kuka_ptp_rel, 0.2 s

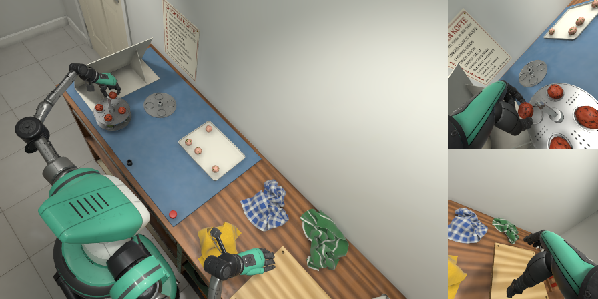R joints 107 98 -49 134 -101 98 -127, 378 -387 304, 21 -11 -97, 88 -41 24, 96, tips 15 -12 123, 21 106 124, 4 106 125, -13 107 122, -28 104 102. L joints 64 100 -49 74 119 -68 -42, 432 630 143, 2 -1 -100, -97 25 -2, 19, tips 14 -24 124, 15 -70 126, 7 -45 63, -10 -43 56, -22 -42 51. Torso joints 205. Base. Camera 67 -382 1354, 42 31 -85, 74 -66 13

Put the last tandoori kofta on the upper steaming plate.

L: PTP_REL {A1 -0.53, A2 0.75, A3 -2.83, A4 1.03, A5 1.93, A6 2.92, A7 -1.22}
L: GRIP(3.9)
L: SET_thumb({thumb_x 0.1, thumb_y 4.4, thumb_z 0.6})
L: SET_index({index_x -0.2, index_y -3.6, index_z 0.7})
